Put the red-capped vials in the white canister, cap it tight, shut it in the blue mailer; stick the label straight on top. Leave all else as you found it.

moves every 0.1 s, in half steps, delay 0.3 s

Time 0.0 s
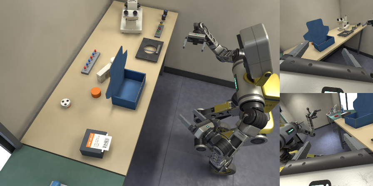C554 R592741519468507406406510533110e663782550 L562722386440507580574544551110e614787349

hold
R500496500 L500496500
R500482500e500484500 L500482500e500482500
R500466500e500466500 L500466500e501466502
R500454500e500456500 L500454500e499456498
R500448500e497454505 L500448500e493450492
R500452500e498456504 L500452500e495454494
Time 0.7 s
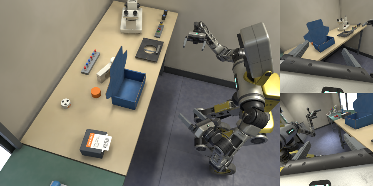C554 R592737519468507406406510533110e662778550 L562718386440507580574544552110e614783348

R500462500e500460500 L500462500e501462502
R500464500e502462499 L500464500e503464503
R500462500e502462499 L500462500e501462502
R500460500e500460500 L500460500e501460502
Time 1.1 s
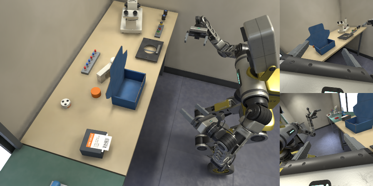C554 R592728519468507406406510533110e662771551 L562709386440507580574544551110e613775347

R500468500e502462496 L500468500e505466506
R500482500e503476495 L500482500e508480509
R500496500
hold
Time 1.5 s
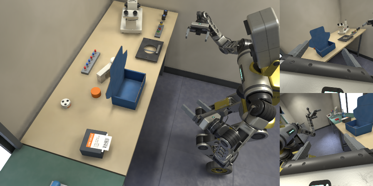C554 R592719519468507406406510533110e662762550 L562700386440507580574544552110e613767348

hold
hold
L497498497499500498500
L485492486493496485500
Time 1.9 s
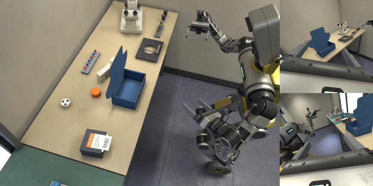C554 R592718519468507406406510533110e663759549 L562699386440507580574544552110e614764349

L471486472487492469500
L460484463479486455500
L460494460476482442500
L483536480476480436500e509402428
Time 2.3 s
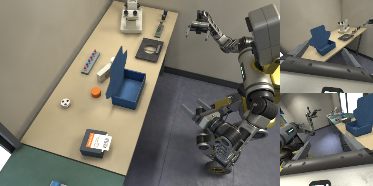C554 R592718519468507406406510533110e662759550 L558697383439518577577538551110e611757341

L507578505477480437500e529440448
L515584514482484449500e529460464
L512564511487490461500e528464468
L507534505494494478500e515472481
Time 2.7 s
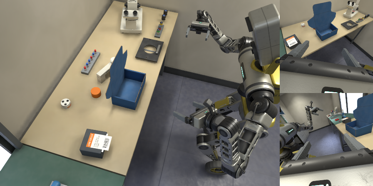C554 R592718519468507406406510533110e663759549 L554705379447558562581511558110e612736326

L501510502499498493500e505490493
hold
hold
hold
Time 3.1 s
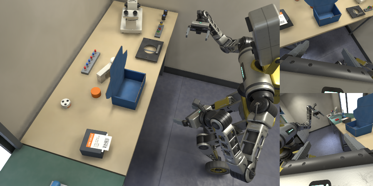C554 R592718519468507406406510533110e662759550 L556714380456571556579500562110e616731321

hold
B502500500
B509500499
B520500498
L497502500 B531500497
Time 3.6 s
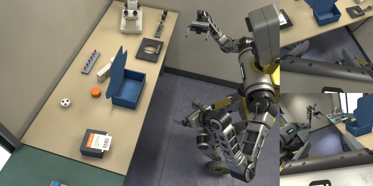C554 R592718519468507406406510533110e662759550 L556714380456571556579500562110e615731321

B540500496
B548500495
B554500495
B560499494
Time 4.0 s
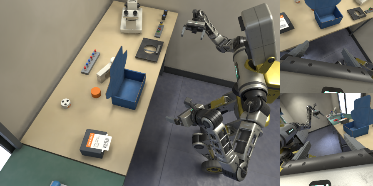C554 R581718521467507406406510534110e651759551 L543714383457571556579500561110e602731323

B564499493
B566500493
B567500494
B566500494
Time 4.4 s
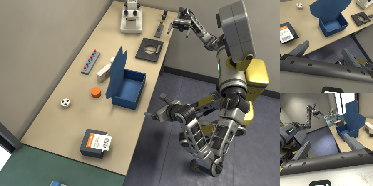C554 R560718526465507406407510535110e634759554 L520714387458571557580500560110e582731327

B563499493
B559499494
B553500495
B546500495
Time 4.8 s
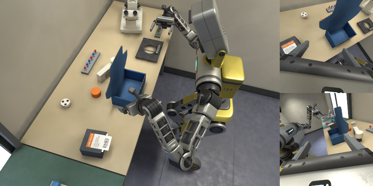C554 R529718533463507407408510537110e601759560 L487714395459571558582500558110e544731334

B537500496
B528500497
B518500498
B509500499
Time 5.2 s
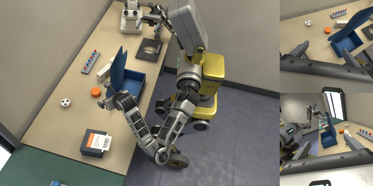C554 R510718537462507408408510539110e582759563 L465714401460571558583500556110e521731338

hold
hold
hold
hold
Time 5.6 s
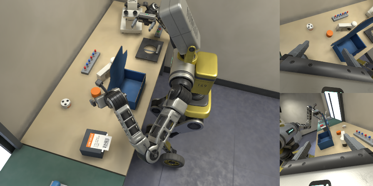C554 R506718538462507408408510539110e578759564 L460714402460571559583500556110e516731339

L477518504500502500497
L451538508501504502492
L427554510501504502500
L413560512501506502495
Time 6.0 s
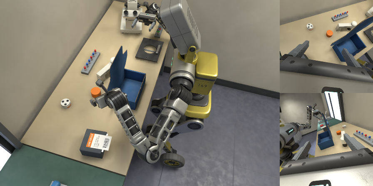C554 R506718538462507408408510539110e578759564 L459715402460571559583500556107e516731340

L407564512504506502500
L404566512504506502495
L403566510503506503500
L403566510503506503495
